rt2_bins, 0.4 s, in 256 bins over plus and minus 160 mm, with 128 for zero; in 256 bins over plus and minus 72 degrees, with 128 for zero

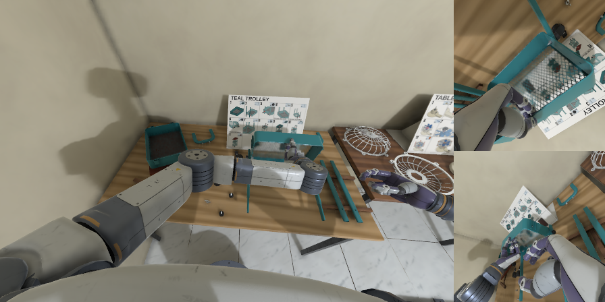R 401 -423 260, 0 100 0, 94 0 -35, 30, tips 15 24 124, 24 69 125, 6 69 125, -9 40 66, -22 39 60. L 577 -220 233, 98 -11 16, -16 1 99, 0, tips 15 -40 124, 24 -51 126, 7 -52 123, -10 -43 56, -22 -42 51. Base. Head 5 49. Camera 129 6 678, 65 5 -76, 8 -100 0

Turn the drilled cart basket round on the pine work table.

0 128 128 128 128 128 128 175 128 128 128 128 128 128 128 128 128 128 128 128 128 128 128 124 129 113 129 128 130 255 128 128 128 128 128 128 128 126 130 128 128 128 128 128 128 128 128 128 128 128
